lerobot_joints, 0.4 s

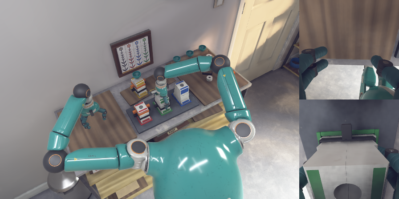R joints 142 36 -101 91 118 -73 60, 472 40 65, 0 0 -100, 96 28 0, 76, tips 0 -48 145, 12 45 147, -12 45 147. L joints 112 121 -60 120 -62 104 -42, 338 416 181, 0 0 -100, 28 -96 0, 70, tips 0 45 145, 12 -43 147, -12 -43 147. Torso joints 375. Base. Camera -364 192 1117, 64 -6 -77, -19 -98 -8
{"right_j1.pos": 142.2, "right_j2.pos": 36.3, "right_j3.pos": -101.0, "right_j4.pos": 91.4, "right_j5.pos": 117.9, "right_j6.pos": -72.7, "right_j7.pos": 60.3, "right_grip.pos": 61, "right_thumb_x.pos": 0.0, "right_thumb_y.pos": -48.3, "right_thumb_z.pos": 145.3, "right_index_x.pos": 11.5, "right_index_y.pos": 45.3, "right_index_z.pos": 146.5, "right_middle_x.pos": -11.5, "right_middle_y.pos": 45.2, "right_middle_z.pos": 146.5, "left_j1.pos": 112.2, "left_j2.pos": 121.2, "left_j3.pos": -60.4, "left_j4.pos": 120.2, "left_j5.pos": -61.6, "left_j6.pos": 104.0, "left_j7.pos": -42.3, "left_grip.pos": 56, "left_thumb_x.pos": 0.0, "left_thumb_y.pos": 44.7, "left_thumb_z.pos": 145.0, "left_index_x.pos": 11.5, "left_index_y.pos": -42.9, "left_index_z.pos": 146.8, "left_middle_x.pos": -11.5, "left_middle_y.pos": -42.8, "left_middle_z.pos": 146.5, "t1.pos": 375.3, "forward.pos": 0.0, "left.pos": 0.0, "turn_left.pos": 0.0}

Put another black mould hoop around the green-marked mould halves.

{"right_j1.pos": 142.3, "right_j2.pos": 36.3, "right_j3.pos": -100.9, "right_j4.pos": 91.7, "right_j5.pos": 117.8, "right_j6.pos": -72.7, "right_j7.pos": 60.6, "right_grip.pos": 65, "right_thumb_x.pos": 0.0, "right_thumb_y.pos": -51.3, "right_thumb_z.pos": 145.2, "right_index_x.pos": 11.5, "right_index_y.pos": 48.9, "right_index_z.pos": 146.5, "right_middle_x.pos": -11.5, "right_middle_y.pos": 48.8, "right_middle_z.pos": 146.5, "left_j1.pos": 112.3, "left_j2.pos": 121.2, "left_j3.pos": -60.4, "left_j4.pos": 120.1, "left_j5.pos": -61.6, "left_j6.pos": 104.1, "left_j7.pos": -42.3, "left_grip.pos": 56, "left_thumb_x.pos": 0.0, "left_thumb_y.pos": 45.6, "left_thumb_z.pos": 145.0, "left_index_x.pos": 11.5, "left_index_y.pos": -42.9, "left_index_z.pos": 146.8, "left_middle_x.pos": -11.5, "left_middle_y.pos": -43.1, "left_middle_z.pos": 146.6, "t1.pos": 375.1, "forward.pos": 0.0, "left.pos": 0.1, "turn_left.pos": 0.0}
